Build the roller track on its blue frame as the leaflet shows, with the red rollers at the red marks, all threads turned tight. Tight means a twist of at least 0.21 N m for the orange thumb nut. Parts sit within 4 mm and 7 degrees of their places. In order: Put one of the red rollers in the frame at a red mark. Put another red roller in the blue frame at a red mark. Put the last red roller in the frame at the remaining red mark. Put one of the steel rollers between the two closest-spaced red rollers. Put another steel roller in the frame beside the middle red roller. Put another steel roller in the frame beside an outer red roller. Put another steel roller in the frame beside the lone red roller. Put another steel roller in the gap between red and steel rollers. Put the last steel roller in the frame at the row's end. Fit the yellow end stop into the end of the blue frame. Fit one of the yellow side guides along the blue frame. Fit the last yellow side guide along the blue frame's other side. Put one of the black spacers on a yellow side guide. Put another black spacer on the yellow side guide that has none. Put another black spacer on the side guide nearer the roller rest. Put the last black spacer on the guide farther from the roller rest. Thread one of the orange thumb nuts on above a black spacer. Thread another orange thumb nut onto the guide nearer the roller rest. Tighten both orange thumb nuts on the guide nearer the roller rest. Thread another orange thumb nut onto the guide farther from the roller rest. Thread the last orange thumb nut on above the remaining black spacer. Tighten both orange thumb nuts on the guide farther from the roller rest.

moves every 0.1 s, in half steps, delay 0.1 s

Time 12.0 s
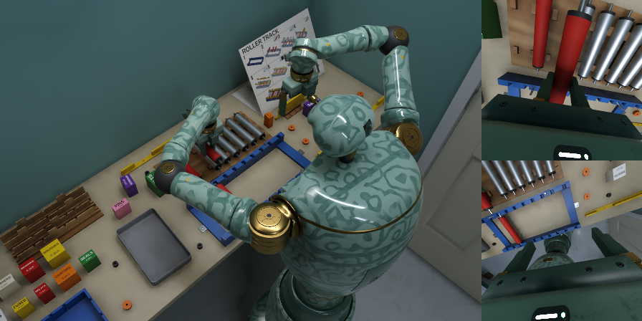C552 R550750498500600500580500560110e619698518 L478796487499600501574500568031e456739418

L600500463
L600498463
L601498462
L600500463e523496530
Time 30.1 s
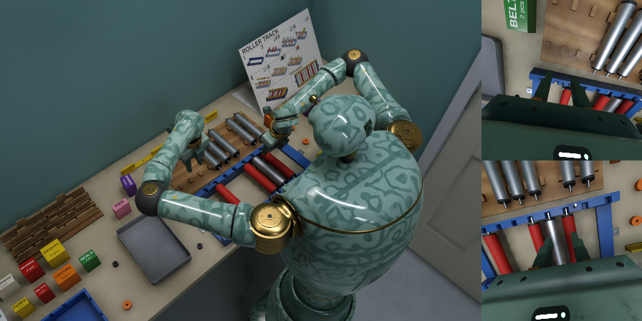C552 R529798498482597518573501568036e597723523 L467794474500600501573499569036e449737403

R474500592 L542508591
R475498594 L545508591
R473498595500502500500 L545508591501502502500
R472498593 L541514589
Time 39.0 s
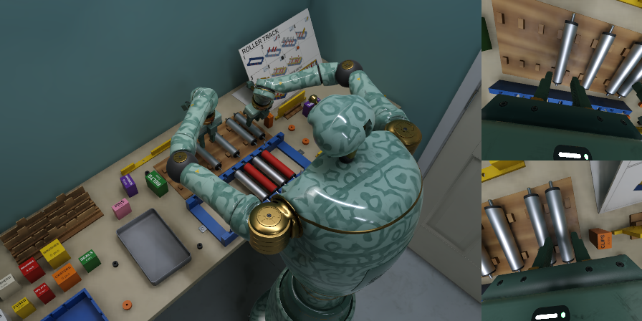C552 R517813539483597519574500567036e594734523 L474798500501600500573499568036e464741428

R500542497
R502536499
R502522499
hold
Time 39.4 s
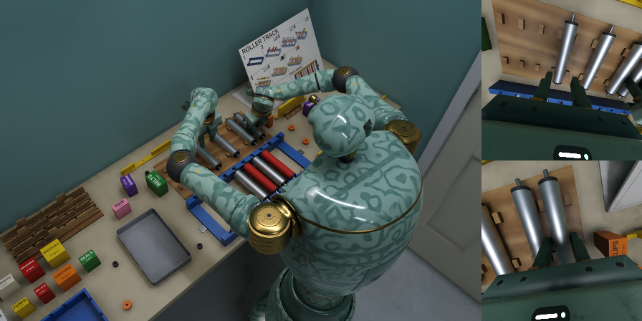C552 R517822539483597519574500567036e593740522 L474798500501600500573499568036e464741428

hold
hold
R500498500502500499464
hold
hold
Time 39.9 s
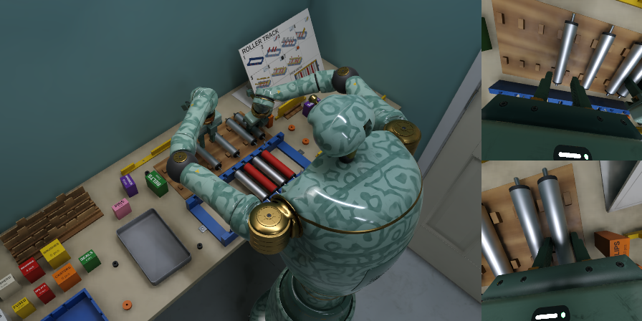C552 R517822539483597519574500567031e592740522 L474798500501600500573499568036e464741428

hold
R502482499
R502452499498500501500
R503422498
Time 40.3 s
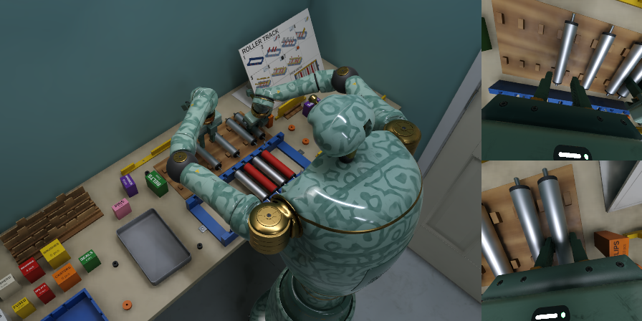C552 R517821539483597519574499567031e592739522 L474798500501600500573499568036e464741428

R505402494
R516406475
R537428450
R553456431502498499500e552468509
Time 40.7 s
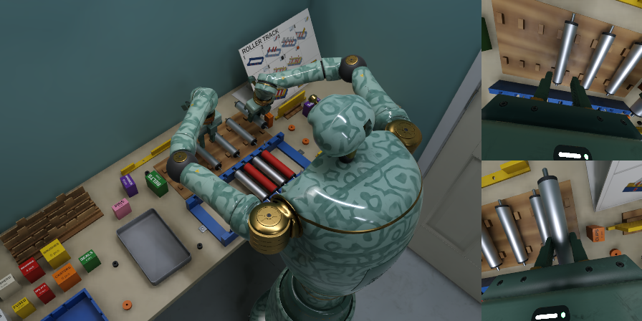C552 R519803536483597519574500567031e597728524 L474798500501600500573499568036e464741428

R565482419
R567496413499498498500
R567500413
R567500413
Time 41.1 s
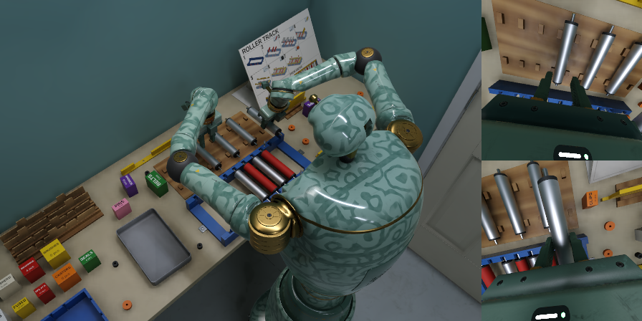C552 R531797520483597519573500568031e608723525 L475798500501600500573499568036e464740428

R567502413
R565512417500498500500
R559532426
R542546446
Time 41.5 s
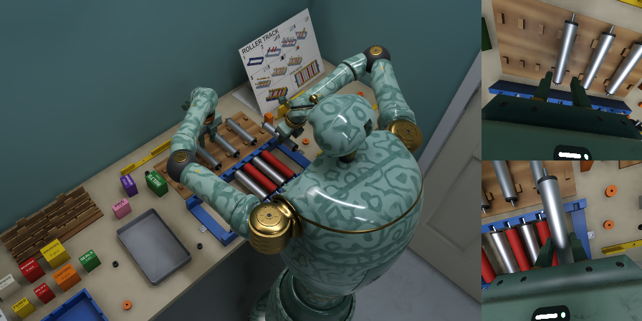C552 R546798501482597519573500569031e614722526 L475798500501600500573499568036e464740428

R521552472
R507540490
R502518496
hold
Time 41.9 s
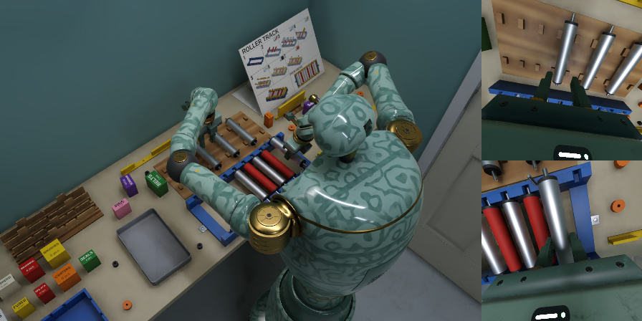C552 R551808494482597519573500569031e612728527 L474798500501600500573499568036e464740428

hold
hold
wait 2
R499512498
R499526498
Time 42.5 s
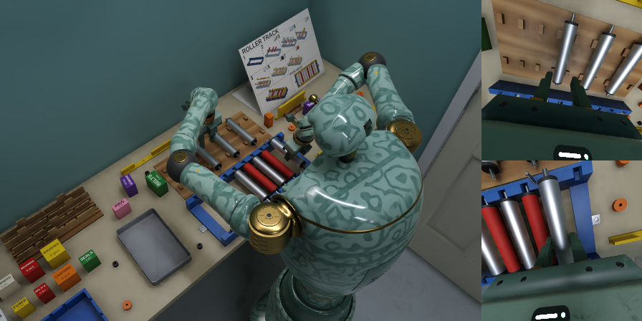C552 R551809494482597519573500569031e612728527 L474798500501600500573499568036e464740428

R499528498
R499522498
R502520499
R502518499
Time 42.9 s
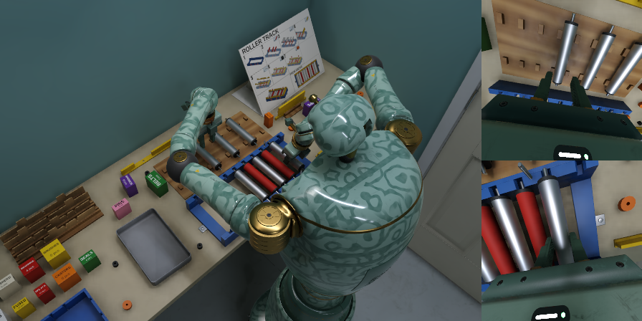C552 R551815494483597519573500569031e611732526 L474798500501600500573499568036e464740428

R500510500
hold
hold
R502500499500500500510
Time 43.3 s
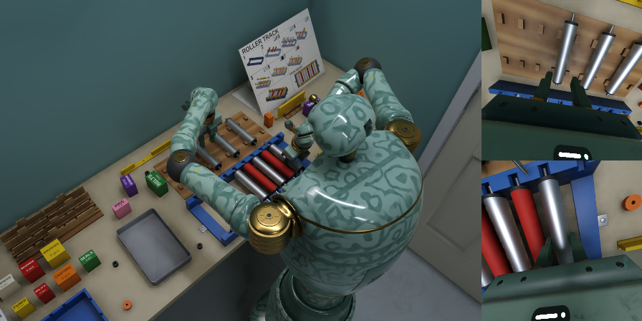C552 R551818494482597519573500569031e610734526 L474798500501600500573499568036e464740428

R502500499500500500505
R502494499 L500502500
R499470498 L500516500
R498442501 L502530499
